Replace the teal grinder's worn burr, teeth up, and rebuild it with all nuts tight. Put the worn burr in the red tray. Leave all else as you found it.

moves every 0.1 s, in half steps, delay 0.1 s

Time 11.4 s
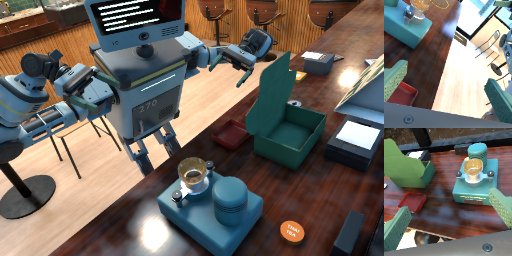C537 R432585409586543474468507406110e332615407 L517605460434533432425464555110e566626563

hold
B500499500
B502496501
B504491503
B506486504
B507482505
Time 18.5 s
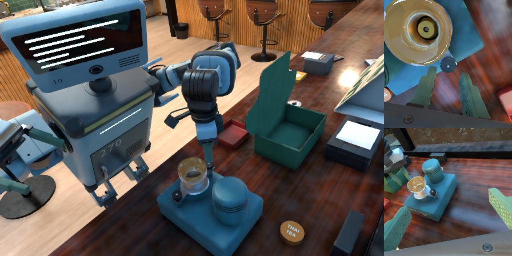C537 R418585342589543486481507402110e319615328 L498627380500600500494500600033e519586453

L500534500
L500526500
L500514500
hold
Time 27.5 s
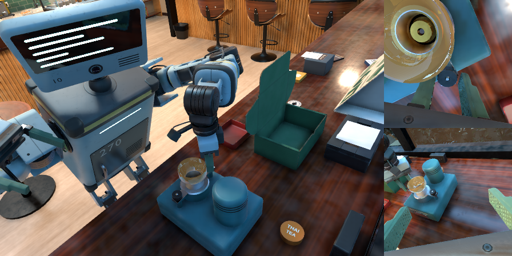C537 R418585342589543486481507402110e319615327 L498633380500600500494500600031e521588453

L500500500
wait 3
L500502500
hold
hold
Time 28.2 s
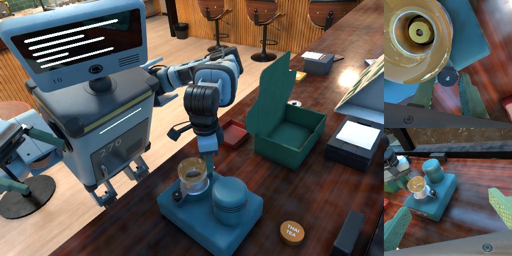C537 R418585342589543486481507402110e319615327 L498633380500600500494500600031e521589453

hold
L500500500500464500489
L500500500500428500500
L500498500500406500500e493478504
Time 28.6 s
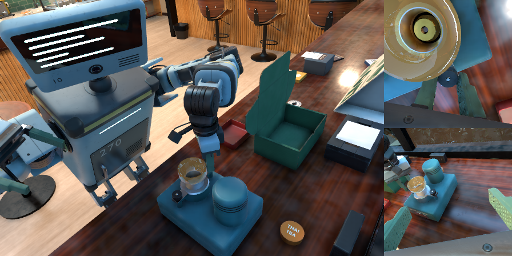C537 R418585342589543486481507402110e319615327 L498633380500600500468500595026e520588454

L500498500500396500500
L500498500499390502493
L500498500499390502504
L500498500499390502500e491476503
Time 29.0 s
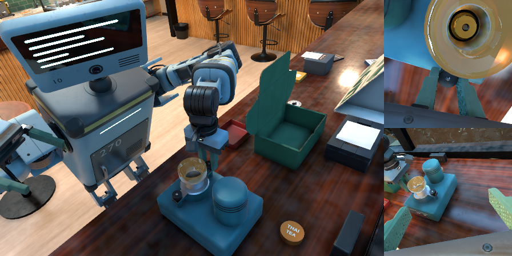C537 R418585343589543485481507402110e319615327 L498633380500600500410500543026e519583454

L500498500502396501500
L500498500500436500500
L500498500500478500500
hold
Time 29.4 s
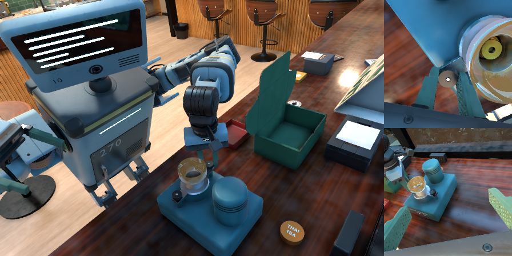C537 R418585342589543486481507402110e319615327 L498633380500600500400500495026e518580455

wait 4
L500496500
hold
hold
L500496500500536500510
L500496500500572500505
L500496500500594500500e506514500
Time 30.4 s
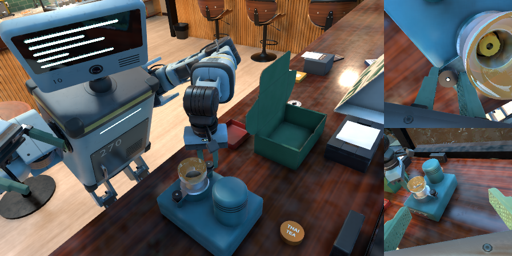C537 R418585342589543485481507402110e319615327 L498633380500600500402500521031e518582455

L500502500500604500500
L500502500501610498500
L500502500501610498500
L500500500500610500500e505514497
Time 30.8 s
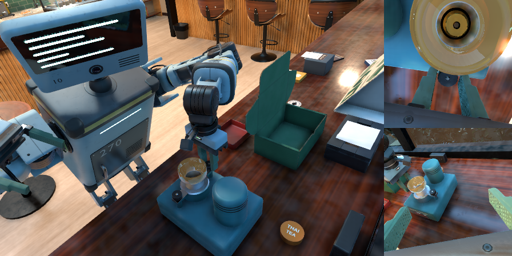C537 R418585342589543486481507402110e319615327 L498633380500600500448500585031e520586454

L500500500500602500500
L500500500500564500500
L500502500502524501500
hold
